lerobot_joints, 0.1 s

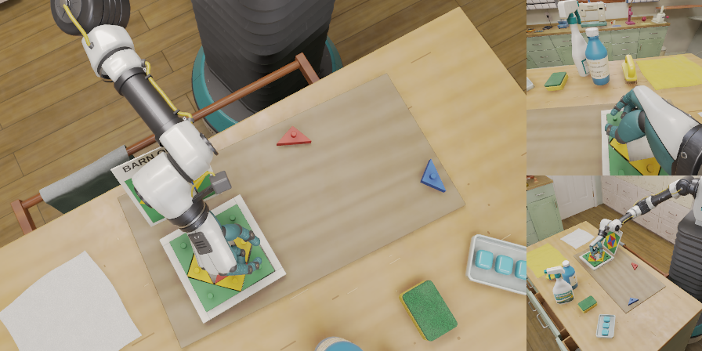R joints 2 52 85 60 -38 42, 508 -510 963, 38 50 -78, 80 -60 0, 9, tips 16 30 124, 15 64 125, 6 44 73, -10 40 65, -22 40 58. Torso joints 448. Base. Camera 585 -558 1850, -19 17 -97, 68 74 0
{"j1.pos": 2.2, "j2.pos": 52.4, "j3.pos": 85.2, "j4.pos": 60.4, "j5.pos": -38.0, "j6.pos": 42.2, "grip.pos": 9, "thumb_x.pos": 15.5, "thumb_y.pos": 30.0, "thumb_z.pos": 124.1, "index_x.pos": 15.5, "index_y.pos": 63.7, "index_z.pos": 125.1, "middle_x.pos": 6.0, "middle_y.pos": 43.5, "middle_z.pos": 73.1, "ring_x.pos": -9.7, "ring_y.pos": 39.9, "ring_z.pos": 64.6, "little_x.pos": -21.6, "little_y.pos": 40.3, "little_z.pos": 57.9, "t1.pos": 447.7, "forward.pos": 0.0, "left.pos": 0.0, "turn_left.pos": 0.0}

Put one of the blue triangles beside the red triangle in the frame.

{"j1.pos": 5.7, "j2.pos": 43.3, "j3.pos": 90.4, "j4.pos": 48.1, "j5.pos": -44.6, "j6.pos": 46.5, "grip.pos": 9, "thumb_x.pos": 15.5, "thumb_y.pos": 29.7, "thumb_z.pos": 124.1, "index_x.pos": 15.4, "index_y.pos": 63.3, "index_z.pos": 125.0, "middle_x.pos": 6.6, "middle_y.pos": 43.3, "middle_z.pos": 74.1, "ring_x.pos": -9.7, "ring_y.pos": 39.9, "ring_z.pos": 66.2, "little_x.pos": -21.5, "little_y.pos": 39.4, "little_z.pos": 58.3, "t1.pos": 447.6, "forward.pos": 0.0, "left.pos": 0.0, "turn_left.pos": 0.0}
